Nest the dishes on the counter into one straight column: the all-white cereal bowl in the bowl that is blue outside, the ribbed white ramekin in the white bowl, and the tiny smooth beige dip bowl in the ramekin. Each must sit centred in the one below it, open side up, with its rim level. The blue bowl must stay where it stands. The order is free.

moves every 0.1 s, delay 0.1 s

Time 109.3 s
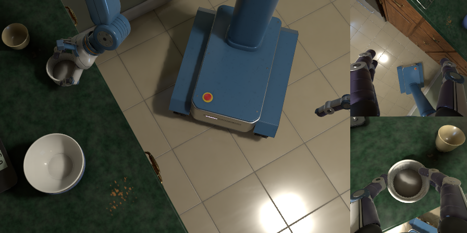C573 R419752365430571493481491598071t500450646i512527645m488549646e454645423 L585680301468591474412481543126t500575645i512426647m488426647e626615400

R501472485500495500500
R501469476500493500500
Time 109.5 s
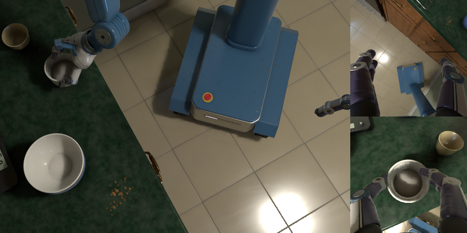C573 R419747363430571491479491597071t500450646i512527645m488549646e456643425 L584680301468591474412481543126t500575645i512426647m488426647e626615400

R502469469500491500500
R502472463500491500500
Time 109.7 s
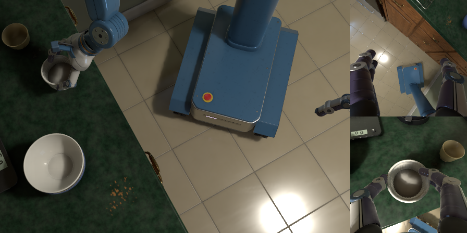C573 R420741357431571488474491596071t500450646i512527645m488549646e460639424 L585680301468591474412481543126t500575645i512426647m488426647e626615400

R502475460500491500500
R503479458500490500500
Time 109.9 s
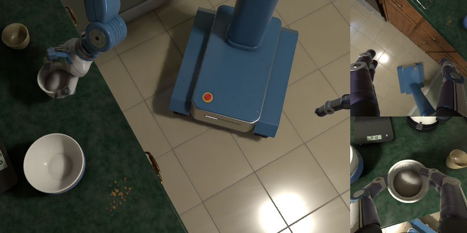C573 R420735348432571483467491594071t500450646i512527645m488549646e466635420 L585680301468591474412481543126t500575645i512426647m488426647e626615400

R503484457500490500500
R503488456499490500500
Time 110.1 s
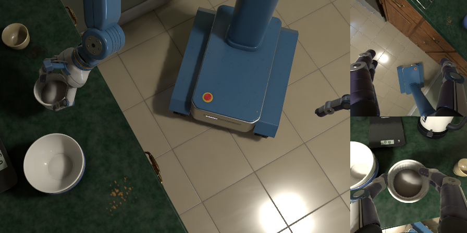C573 R421731338433571479461491592071t500450646i512527645m488549646e472633415 L585680301468591474412481543126t500575645i512426647m488426647e626615400

R503492456499490499500
R502494456500491499500
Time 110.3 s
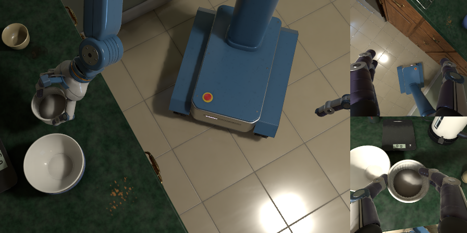C573 R421728328435571474454491588071t500450646i512527645m488549646e476634409 L585680301468591474412481543126t500575645i512426647m488426647e626615400

R503497457500491500500
R503499461499491500500
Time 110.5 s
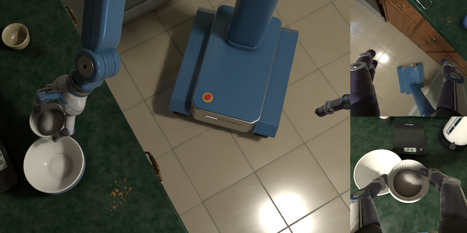C573 R422727317437572470448491585071t500450646i512527645m488549646e479637403 L585680301468591474412481543126t500575645i512426647m488426647e626615400

R503499465499492500500
R502499474499494500500
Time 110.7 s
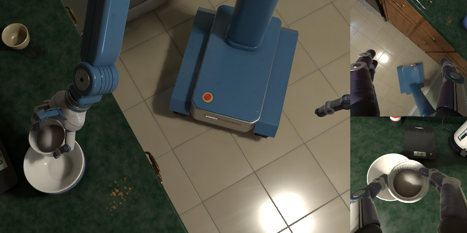C573 R422727307439572465443491581071t500450646i512527645m488549646e481641398 L585680301468591474412481543126t500575645i512426647m488426647e626615400

R501500483499495500500
R500500493
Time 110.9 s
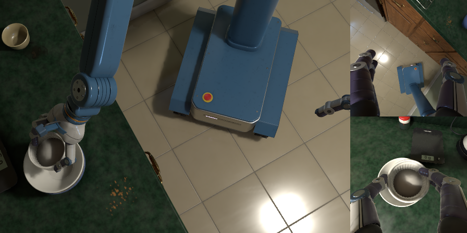C573 R423726299441572462439491579071t500450646i512527645m488549646e483644394 L585680301468591474412481543126t500575645i512426647m488426647e626615400

hold
hold
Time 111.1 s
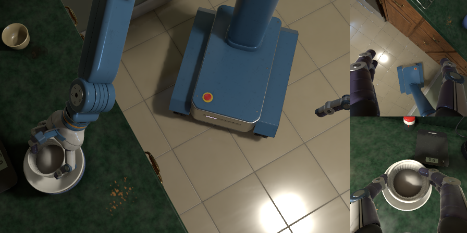C573 R423727296442572461437491577071t500450646i512527645m488549646e483646392 L585680301468591474412481543126t500575645i512426647m488426647e626615400

hold
R500512505
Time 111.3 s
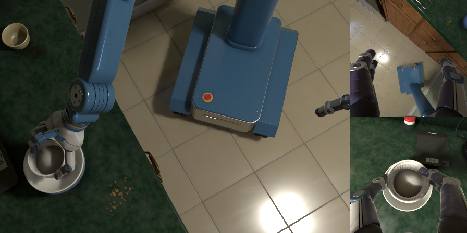C573 R423727296443572461437492577071t500450646i512527645m488549646e483646392 L585680301468591474412481543126t500575645i512426647m488426647e626615400

R500526505
R500531505
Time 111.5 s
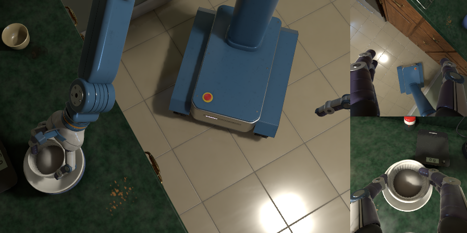C573 R423729296443572460437492577071t500450646i512527645m488549646e482647392 L585680301468591474412481543126t500575645i512426647m488426647e626615400

R500529505
R501521505
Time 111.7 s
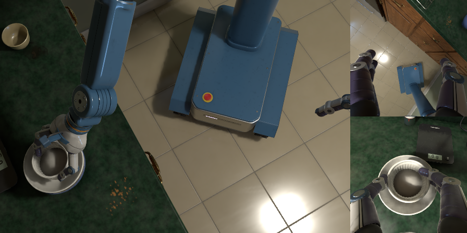C573 R423736296443572461437492577071t500450646i512527645m488549646e482651390 L585680301468591474412481543126t500575645i512426647m488426647e626615400

R502512506
R502505506
